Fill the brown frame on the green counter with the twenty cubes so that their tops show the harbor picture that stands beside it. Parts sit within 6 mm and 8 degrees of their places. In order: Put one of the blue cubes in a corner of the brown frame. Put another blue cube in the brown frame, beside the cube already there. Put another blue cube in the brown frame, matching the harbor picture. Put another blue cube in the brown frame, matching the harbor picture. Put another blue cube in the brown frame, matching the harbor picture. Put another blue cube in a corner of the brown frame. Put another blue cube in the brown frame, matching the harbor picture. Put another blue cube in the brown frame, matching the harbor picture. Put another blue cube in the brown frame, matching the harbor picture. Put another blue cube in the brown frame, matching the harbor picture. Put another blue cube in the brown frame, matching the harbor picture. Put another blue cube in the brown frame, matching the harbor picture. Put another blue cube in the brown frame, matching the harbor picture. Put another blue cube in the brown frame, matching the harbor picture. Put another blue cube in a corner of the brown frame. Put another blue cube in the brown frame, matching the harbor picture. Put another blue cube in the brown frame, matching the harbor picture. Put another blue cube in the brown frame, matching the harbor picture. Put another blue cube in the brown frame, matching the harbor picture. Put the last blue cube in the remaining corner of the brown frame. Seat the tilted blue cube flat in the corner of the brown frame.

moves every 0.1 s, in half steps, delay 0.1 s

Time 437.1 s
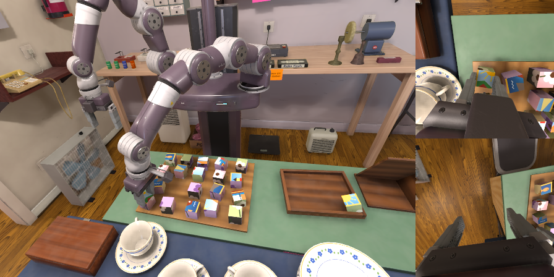C537 R395608423499600500598501480094e427496454 L440643362485599507543500591038e489551401

L501498501500500500490
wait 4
R520504489 L504476501
R541510477 L506454500
R560516464 L517434500499494499500
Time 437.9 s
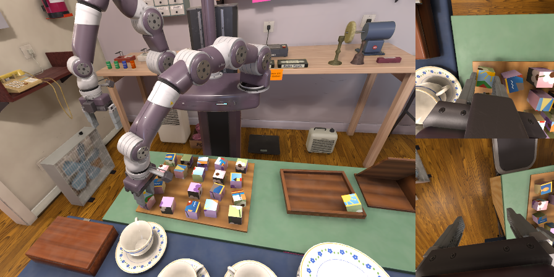C537 R397609421500600500598500480094e428496452 L439640362485599507542500591038e490547401

R571518456 L537432501500488497500
R584522449497502500500 L568446501502478493500
R591526445 L595468500500470489500
R594528442 L609486498499466487500
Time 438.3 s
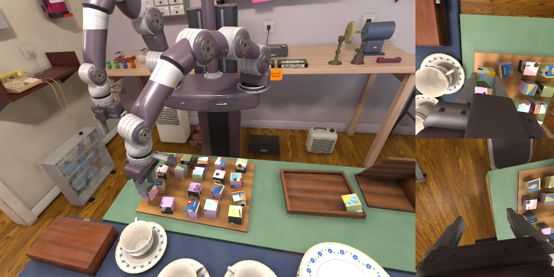C537 R410613413499600500598501479094e432498447 L447629362486599505534500594038e494536403

R594526442 L612494498499464487500
R594526442499502499500 L612500498499464487500
R594528442 L610500499499464487500
R596528441 L613500499497464489500
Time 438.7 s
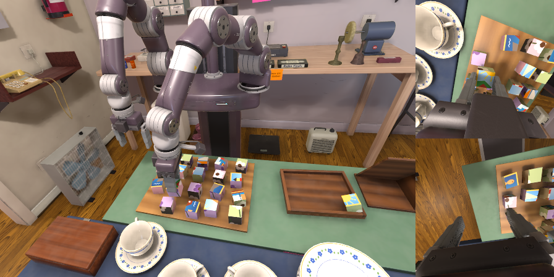C537 R432620399499600500597501478094e442503433 L472628362494600501506499600038e507524403

R594526442497500497460 L613498499497464491500
R594526442497502497460 L616498499499462493500
R593528441499502499460 L616500499501462496500
R593528441 L615500501501462499500
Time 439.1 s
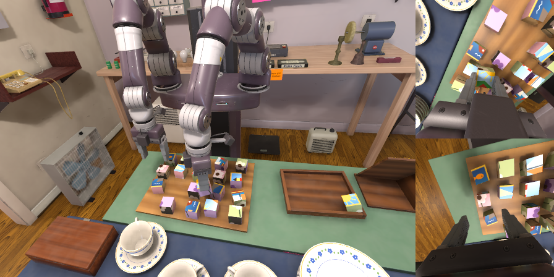C537 R452626387499600499597501477054e453510423 L495628361499600499480501598038e518518403

R592526442 L615500501501462499500
R586524448 L613498499500462497500
R577522453 L615500501500462497500
R564522460497502497500 L613498499499462499500
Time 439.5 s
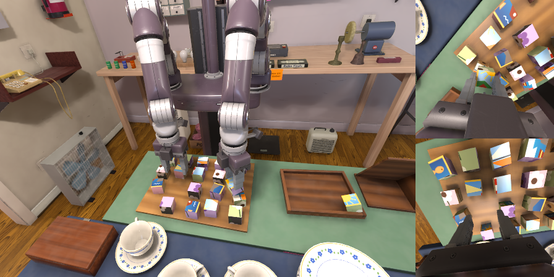C537 R468631377499600500597501477049e461517418 L516628361499600500457500590038e528516402

R551524467 L613498502499462499500
R534526478 L612498501496462496500
R519524488 L610500499496464493500
R509514494 L609498498493464490500
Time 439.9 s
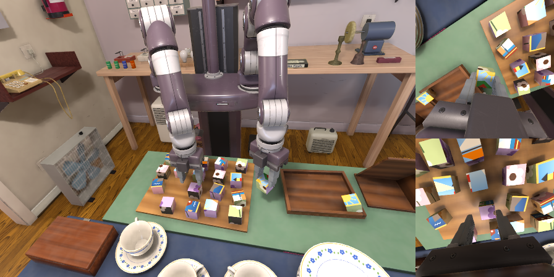C537 R479636370500600499597500476049e468525413 L539628361500600498435501576038e541514402

L606498498489464488500
L605498499486466488500
L605498499486466488500
R499500501 L606498498487466490500
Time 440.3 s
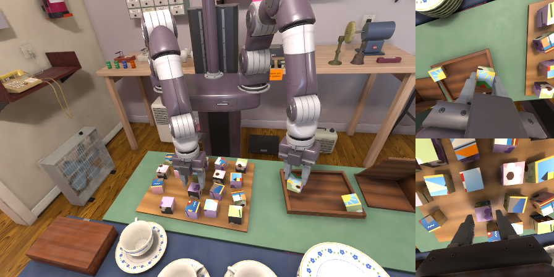C537 R481638369500600499597500476049e468526412 L562628360507599492418510556038e551514403

R499500501 L606496498486466491500
L599496499485468493500
L593498499485470493500
L581498500487474493500
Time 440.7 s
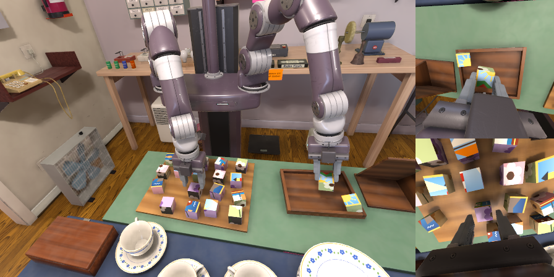C537 R481639369500600499597499476049e468527412 L583628359515598485408519534038e561515406

L568500498489478494500
L550510499492484494500
L531516501494490497500
L514510500496494499500
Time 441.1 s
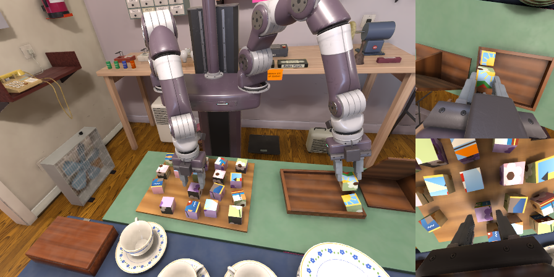C537 R481639369500600499597499476049e468527412 L597629359521596481405524518038e567518407

L504502501
hold
hold
hold
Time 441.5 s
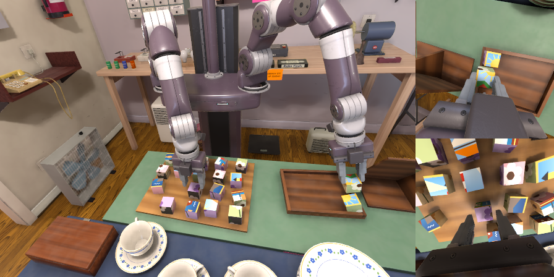C537 R481639369500600499597499476049e468527412 L599631359522595480404525515038e569519406

hold
L497498503
R499496504 L494496503
hold
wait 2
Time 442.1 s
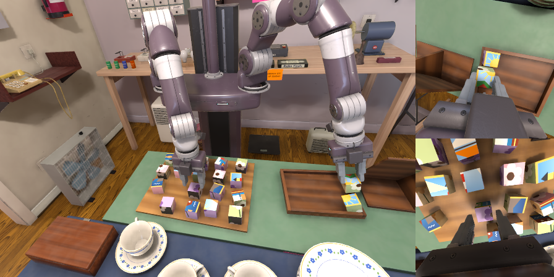C537 R481638369500600499597499476049e468526412 L599631359522595480404525515038e568519406

R497506503 L497498503
R496516504 L493502504
R496524504 L494518503
R499526504 L497534503
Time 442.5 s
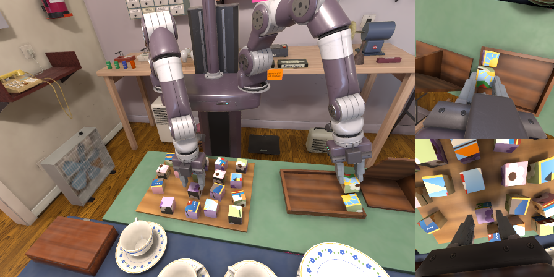C537 R480641369500600499597499476049e468528411 L598633359522595480404525515038e568520406

R500516503 L500542503
R500504503500500500500 L501540501
L501528499
R497498503500500500460 L500516497
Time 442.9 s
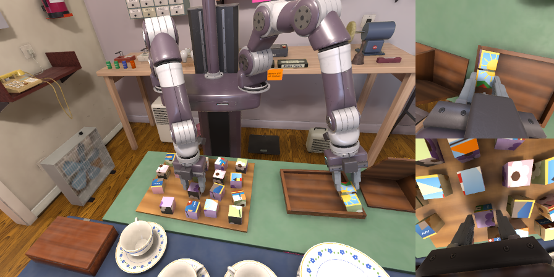C537 R480644370500600499597500476049e469530410 L599641359522596480404525515038e570527403

R499498501500500500460 L500508497
R499500501500500500462 L500504500
L499500501
hold
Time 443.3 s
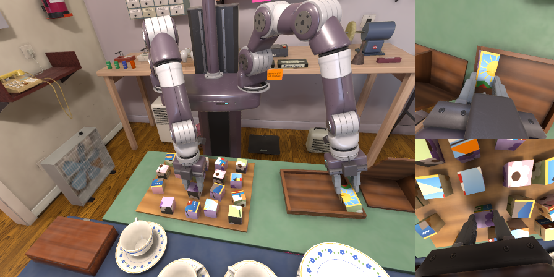C537 R480644370500600499597500476038e469530410 L599642358522595480404525515038e570528403

hold
R499478501 L499500501500500500522
R500456503 L499496501
R503442503500504497500 L500478503
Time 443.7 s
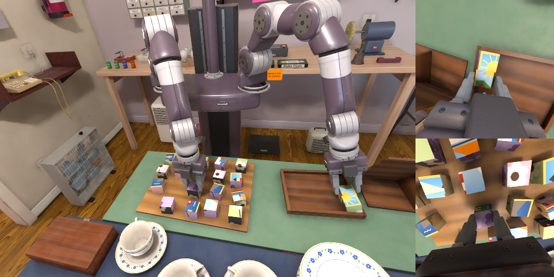C537 R480640369500600499597500476038e468527412 L599642358522596480404525515060e570529403

R507442504499510496500 L494456506500500500500
R514454506497518489500 L473444512507500507500
R521468507496528482500 L447446523515502516500
R528476509495538474500 L429456530519504523500
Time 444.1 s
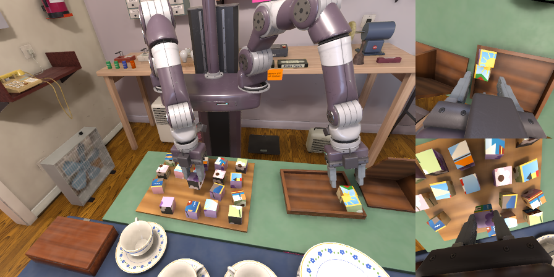C537 R483630370507600497593492463038e467520416 L594633360517597485403519516060e567519404

R534478509495542472500 L420464530519504529500
R541480513496546467500 L423470530516504534500
R544480513499548465500 L427474528514504537500
R545482515503546463500 L422472528508504537500
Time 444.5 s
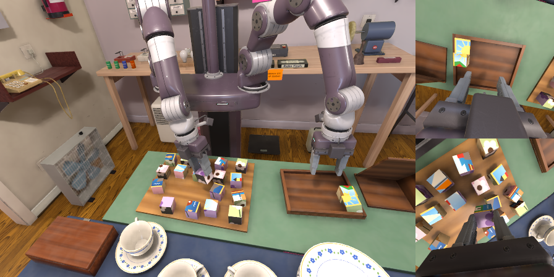C537 R491627372524596490575474440038e465516419 L580627366499600495402500520060e565514406

R546484514505546462500 L412466530505506537491
R544484513506544461500 L400460532502506537500
R544484513509544461500 L395458535499504537500
R545484515513542459500 L393456536498504538500
